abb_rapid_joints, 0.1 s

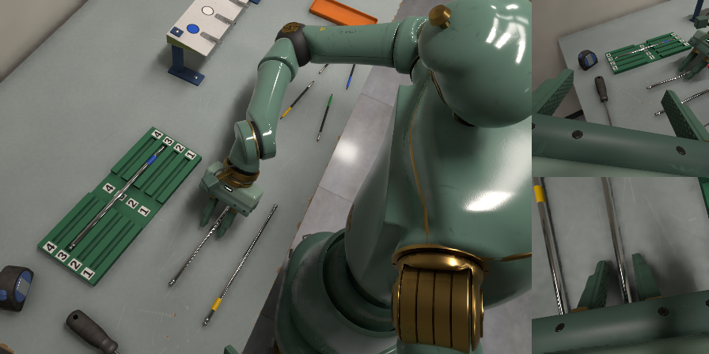R joints 74 16 -83 110 74 -78 -137, 430 99 19, 18 53 -83, 95 -31 0, 30. L joints -18 41 66 134 -98 86 -75, 375 393 225, 76 -54 -36, -65 -69 -32, 110. Torso joints 232. Camera 361 437 856, -1 -50 -87, -96 -23 14
T_ROB_R: MoveAbsJ [73.7,15.9,-82.9,110.3,73.6,-77.8,-137.4], vmax, fine, tool0;
T_ROB_R: g_MoveTo 30.1;
T_ROB_L: MoveAbsJ [-17.7,40.5,65.5,134.1,-98.1,86.5,-74.5], vmax, fine, tool0;
T_ROB_L: g_MoveTo 110.0;
Set_torso [232.5];

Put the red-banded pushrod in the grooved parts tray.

T_ROB_R: MoveAbsJ [73.4,16.0,-83.0,110.3,73.2,-77.6,-137.5], vmax, fine, tool0;
